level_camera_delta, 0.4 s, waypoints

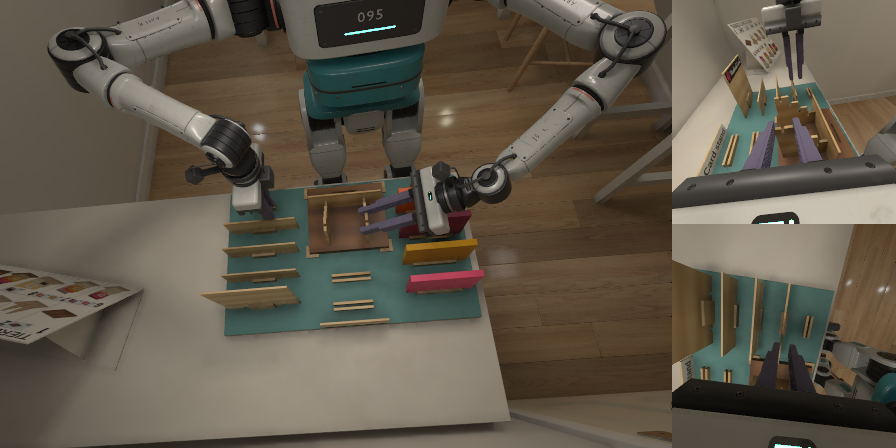R -214 762 345, 1 100 0, -6 0 100, 17. L 4 754 308, -88 47 -6, -6 1 100, 33. Base. Camera 888, -7 93 37, 100 8 0

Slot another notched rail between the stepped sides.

R465521491500500501500 L500500500500500500467 B500500500
